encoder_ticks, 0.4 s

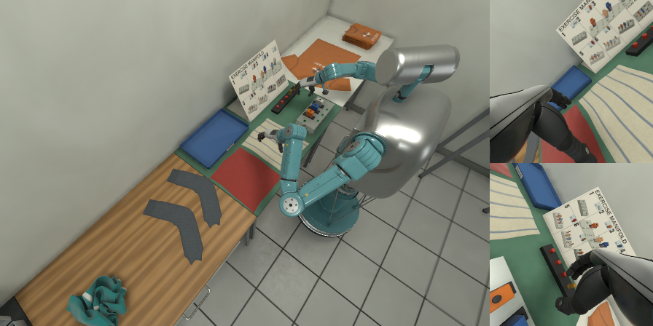R joints 60 38 -56 125 32 -98 43, 484 -159 141, 5 -21 -98, 96 28 -1, 45, tips 15 17 124, 23 76 125, 6 79 125. L joints 35 55 -25 140 42 -96 52, 425 259 159, 0 0 -100, -100 0 0, 96, tips 15 12 123, 21 -106 124, 4 -106 125. Torso joints 286. Base. Camera 141 807 1064, 31 -37 -87, -78 -62 -1
2731,2478,1408,3469,2417,935,2542,45,15,17,124,23,76,125,6,79,125,2445,2678,1769,3641,2522,954,2638,96,15,12,123,21,-106,124,4,-106,125,286,0,0,2048

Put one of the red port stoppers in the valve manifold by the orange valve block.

2786,2378,1420,3208,2533,1163,2310,31,16,30,122,23,69,124,6,70,124,2444,2678,1769,3641,2522,955,2638,96,15,12,123,21,-106,124,4,-106,125,286,0,0,2048
